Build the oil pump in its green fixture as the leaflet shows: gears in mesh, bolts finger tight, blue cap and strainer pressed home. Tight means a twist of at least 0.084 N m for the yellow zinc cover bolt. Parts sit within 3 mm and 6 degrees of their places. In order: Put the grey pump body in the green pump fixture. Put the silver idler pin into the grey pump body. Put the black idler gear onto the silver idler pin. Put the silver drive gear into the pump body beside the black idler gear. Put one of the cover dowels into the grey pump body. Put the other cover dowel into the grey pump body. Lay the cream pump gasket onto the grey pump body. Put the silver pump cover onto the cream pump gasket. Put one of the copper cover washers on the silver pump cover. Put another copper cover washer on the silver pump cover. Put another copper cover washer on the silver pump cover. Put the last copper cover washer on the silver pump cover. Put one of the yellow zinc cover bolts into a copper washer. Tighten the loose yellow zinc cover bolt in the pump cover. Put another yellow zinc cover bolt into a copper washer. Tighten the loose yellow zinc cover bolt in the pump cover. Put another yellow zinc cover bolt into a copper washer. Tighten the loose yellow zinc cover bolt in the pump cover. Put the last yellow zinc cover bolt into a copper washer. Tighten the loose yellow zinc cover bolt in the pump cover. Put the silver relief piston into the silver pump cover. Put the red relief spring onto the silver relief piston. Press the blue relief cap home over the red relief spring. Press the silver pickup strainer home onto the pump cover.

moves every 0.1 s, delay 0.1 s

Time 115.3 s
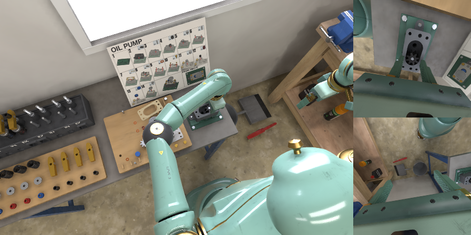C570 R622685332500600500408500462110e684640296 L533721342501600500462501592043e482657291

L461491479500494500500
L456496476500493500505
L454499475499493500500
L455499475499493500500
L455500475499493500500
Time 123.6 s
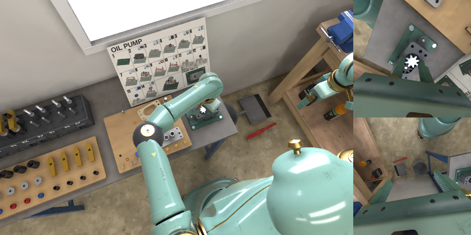C570 R622685332500600500408500462110e684640296 L526724340500600499431501572035e476656289

hold
L500499499501500500515
L500499499501500500507
hold
L500500500
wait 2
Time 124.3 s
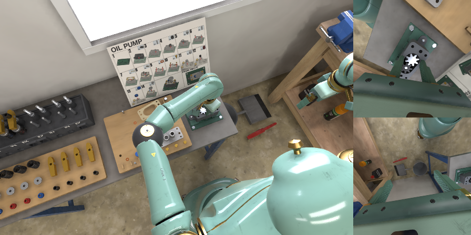C570 R622685332500600500408500462110e684640296 L526724340500600500431500572042e476656289

hold
L500492500
L496484500500500500503
L479483500500499500500
L461487500500498500490
L448492501500497500500
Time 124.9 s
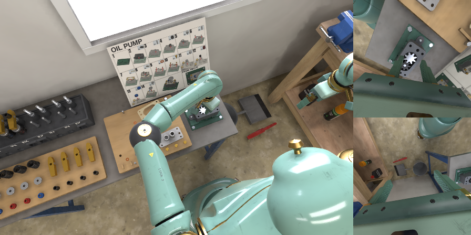C570 R622685332500600500408500462110e684640296 L520719340500600501430500572045e469652287

L445497500499497500492
L445500500499498500500
L445500501500498500494
L444500501500497500500
L445500500500497500494
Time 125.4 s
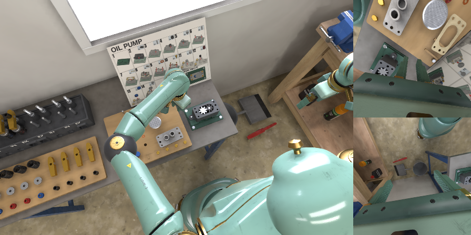C570 R622685332500600500408500462110e684640296 L493717340501600500427500569023e455652279

L444500500500498501500
L444499501500497501500
L444500501500497500500
L444502501500498500500e490499490
L444505501500498501500
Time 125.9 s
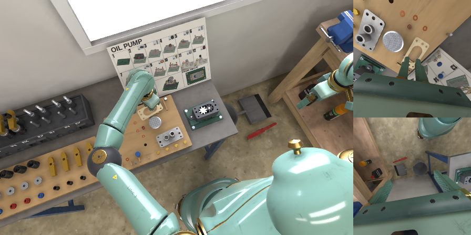C570 R622685332500600500408500462110e684640296 L463717340501600500424501565017e446654270

L447508501500497501500
L455514500
L465516500501498500500
L479516500
L491512501
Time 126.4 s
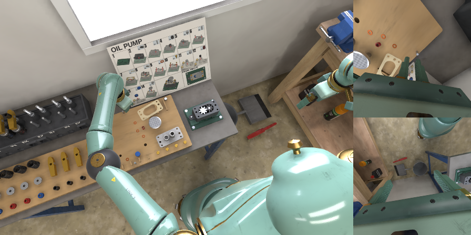C570 R622685332500600500408500462110e684640296 L437723340501600500421501562017e446657269

L498507501500500501500
hold
hold
hold
L500505500
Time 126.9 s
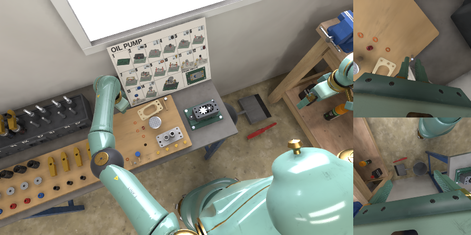C570 R622685332500600500408500462110e684640296 L434727340501600500421501561017e447659270

L500510500
L501511500
L501508500501500500500
hold
L500500499
